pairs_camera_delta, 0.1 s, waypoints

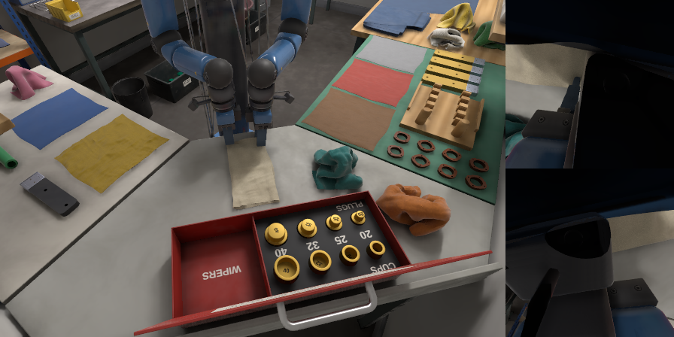R -75 -92 862, 6 70 72, 13 71 -70, 2. L 24 -99 876, 0 67 74, -13 -73 67, 36. Base. Camera 625, -2 -64 -77

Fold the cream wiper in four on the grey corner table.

R: position x=-1 y=+2 z=+2 rotation rx=+0.1 ry=+0.0 rz=-0.7 grip=-2 | L: position x=+0 y=+0 z=+0 rotation rx=-0.7 ry=+0.0 rz=+0.0 | base forward=+0 left=+0 turn_left=+0.0
